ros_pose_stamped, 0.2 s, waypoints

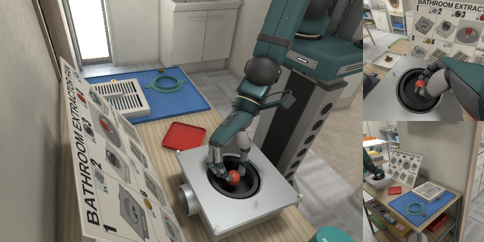R 566 317 83, 1 54 -84, 98 -17 -9, 20, tips 14 28 124, 21 62 125, 4 64 125. Base. Camera 837 544 496, -38 -67 -64, -89 45 5
pose: {position: {x: 0.5659, y: 0.3174, z: 0.0826}, orientation: {x: -0.743, y: -0.607, z: -0.185, w: 0.214}}
gripper: {position: 0.0199}
thumb: {thumb_x: 0.0140, thumb_y: 0.0283, thumb_z: 0.1241}
index: {index_x: 0.0212, index_y: 0.0624, index_z: 0.1251}
middle: {middle_x: 0.0036, middle_y: 0.0639, middle_z: 0.1252}
base: {forward: 0.0000, left: 0.0000, turn_left: 0.000}

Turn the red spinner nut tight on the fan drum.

pose: {position: {x: 0.5658, y: 0.3160, z: 0.0798}, orientation: {x: -0.756, y: -0.577, z: -0.201, w: 0.234}}
gripper: {position: 0.0030}
thumb: {thumb_x: 0.0210, thumb_y: 0.0413, thumb_z: 0.1211}
index: {index_x: 0.0202, index_y: 0.0564, index_z: 0.1231}
middle: {middle_x: 0.0046, middle_y: 0.0569, middle_z: 0.1232}
